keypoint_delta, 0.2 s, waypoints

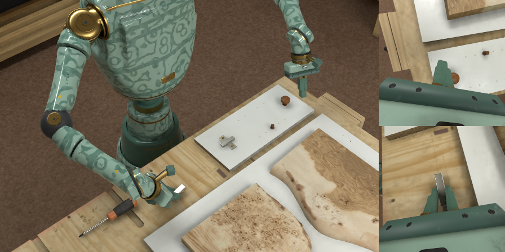R -68 1354 954, 49 78 40, 64 -1 -77, 17. L 383 1290 1334, 12 92 -38, -96 0 -29, 0. Base. Camera 2274, -1 74 68, 100 1 0

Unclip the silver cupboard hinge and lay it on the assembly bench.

R500500501490501511510501488 L500500500 B500500500
